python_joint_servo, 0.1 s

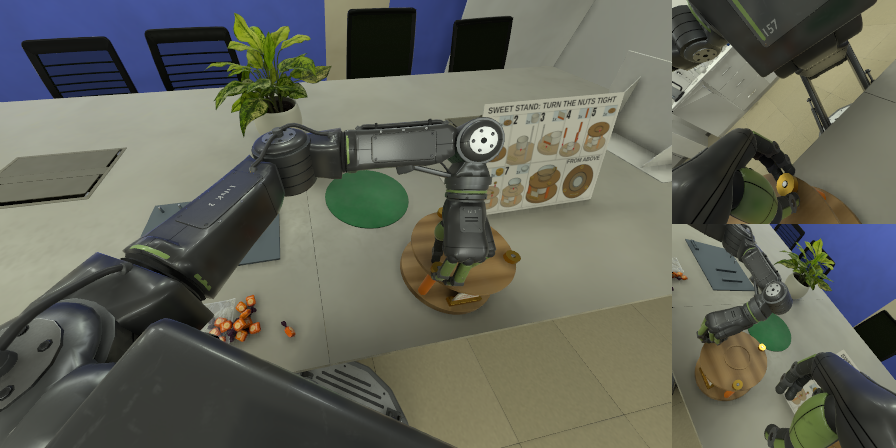R joints 130 67 -97 89 -54 89 151, 423 -320 344, -2 -2 -100, 51 86 -2, 36, tips 15 21 125, 23 72 125, 6 73 125, -10 40 66, -22 39 60. L joints 87 2 -83 75 124 -93 -85, 357 -87 126, -2 -2 -100, 95 32 -2, 18, tips 15 -31 124, 24 -63 125, 6 -64 126, -10 -43 56, -22 -41 51. Torso joints 294. Base. Head 20 50. Camera 94 24 508, 60 22 -77, 34 -94 0
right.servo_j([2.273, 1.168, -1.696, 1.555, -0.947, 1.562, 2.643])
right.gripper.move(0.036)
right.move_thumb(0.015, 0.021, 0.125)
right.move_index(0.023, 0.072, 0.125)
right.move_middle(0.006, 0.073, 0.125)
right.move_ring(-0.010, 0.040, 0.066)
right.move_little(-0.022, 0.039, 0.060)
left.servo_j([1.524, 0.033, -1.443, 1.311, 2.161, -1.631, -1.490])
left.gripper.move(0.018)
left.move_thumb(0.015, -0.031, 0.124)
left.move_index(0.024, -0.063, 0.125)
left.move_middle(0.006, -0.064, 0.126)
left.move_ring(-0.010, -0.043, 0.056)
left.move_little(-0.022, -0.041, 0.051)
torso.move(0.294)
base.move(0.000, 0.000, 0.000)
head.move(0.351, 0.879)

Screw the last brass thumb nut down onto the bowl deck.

right.servo_j([2.272, 1.169, -1.696, 1.554, -0.947, 1.562, 2.642])
right.move_ring(-0.010, 0.040, 0.065)
right.move_little(-0.021, 0.039, 0.060)
left.servo_j([1.528, -0.014, -1.442, 1.253, 2.158, -1.710, -1.587])
left.gripper.move(0.003)
left.move_thumb(0.012, -0.056, 0.114)
left.move_index(0.022, -0.049, 0.121)
left.move_middle(0.006, -0.050, 0.120)
left.move_ring(-0.010, -0.042, 0.056)
